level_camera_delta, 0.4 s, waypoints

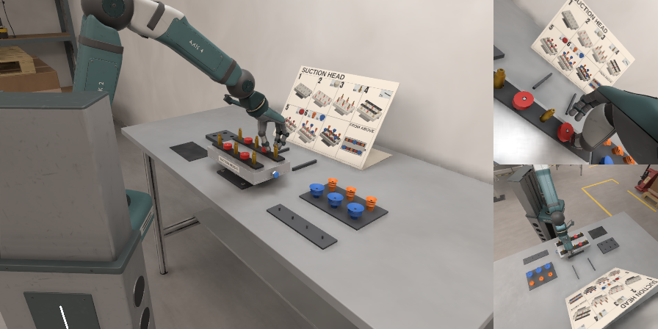R 72 408 993, 1 100 0, 85 -1 53, 26, tips 1 28 122, 24 69 125, 6 70 125. Base. Camera 511, 0 43 90, 100 1 0

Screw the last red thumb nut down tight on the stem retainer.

R484502493484471487516t520488503i500502500m500502500 B500500502
